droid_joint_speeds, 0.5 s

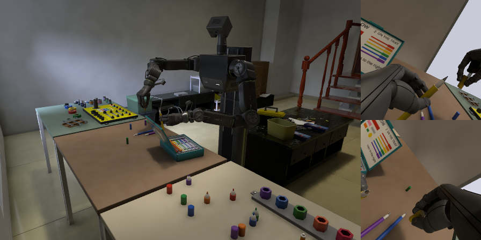R joints 90 25 -94 87 62 -62 53, 614 -29 165, 0 0 -100, 95 30 0, 4, tips 13 31 105, 21 47 106, 5 47 105, -8 35 48, -18 35 44. L joints 14 30 -29 106 28 -20 80, 566 73 109, 35 -90 -27, -94 -33 -13, 7, tips 13 -29 105, 20 -49 105, 6 -48 106, -9 -35 48, -18 -35 43. Torso joints 659. Base. Camera 1234 1163 517, -56 -77 -31, -81 59 0

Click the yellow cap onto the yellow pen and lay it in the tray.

[0.02, -0.36, 0.01, -0.13, 0.02, -0.03, 0.02, 1.00, 0.000, 0.000, 0.000, 0.000, 0.000, 0.000, 0.000, 0.000, 0.000, 0.000, 0.000, 0.000, 0.000, 0.000, 0.000, -0.30, -0.82, 0.46, -0.18, -0.29, 0.34, -0.28, 1.00, 0.000, 0.000, 0.000, 0.000, 0.000, 0.000, 0.000, 0.000, 0.000, 0.000, 0.000, 0.000, 0.000, 0.000, 0.000, 0.000, 0.000, 0.000, 0.000]
